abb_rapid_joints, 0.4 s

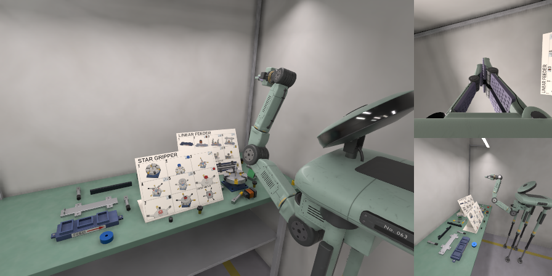R joints 7 108 15 82 -22 -99 -95, 741 -238 1496, 91 -41 -8, 2 23 -97, 0. Torso joints 605. Base. Camera -83 690 1580, 76 -55 -33, -58 -82 3
MoveAbsJ [7.0,108.0,15.3,82.2,-22.5,-99.0,-94.7], vmax, fine, tool0;
g_MoveTo 0.0;
Set_torso [604.6];
Set_base [0.0,0.0,0.0];

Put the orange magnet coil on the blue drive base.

MoveAbsJ [-10.0,106.2,28.8,93.3,-45.2,-98.7,-98.3], vmax, fine, tool0;
Set_torso [603.6];
